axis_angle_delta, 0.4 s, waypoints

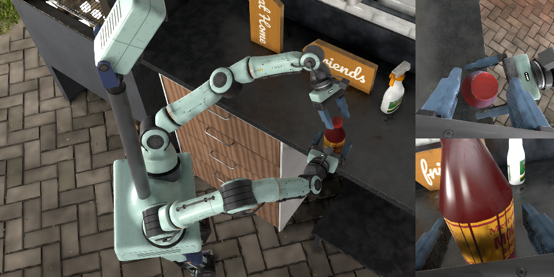R 588 38 79, 59 78 -18, 80 -61 0, 94. L 584 37 206, 30 -52 -80, -87 -50 0, 60. Camera 199 -896 1564, -2 57 -82, 99 -11 -11

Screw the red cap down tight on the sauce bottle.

right position: -3.7 -4.6 1.1; rotation: 0.75 0.65 -0.10 0.1; gripper: 9.4
left position: -1.4 2.3 3.8
